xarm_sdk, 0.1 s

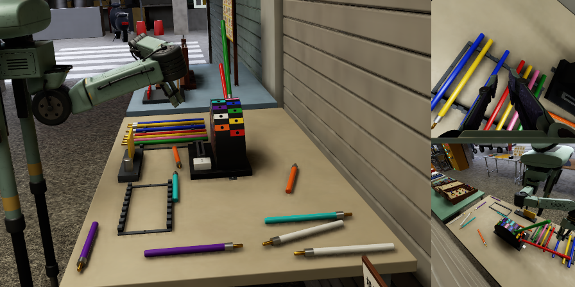R 579 408 933, 45 6 -89, 48 -85 19, 22. Base. Camera 587 -1487 1351, 7 95 -30, 100 -9 -4
arm.set_servo_cartesian([578.9, 407.9, 933.4, 167.9, -24.3, 34.6])
arm.set_gripper_position(153)
base.move(0.0, 0.0, 0.0)

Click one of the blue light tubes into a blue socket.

arm.set_servo_cartesian([540.9, 460.1, 912.0, 176.8, -15.3, 18.7])
base.move(0.0, -0.1, 0.0)
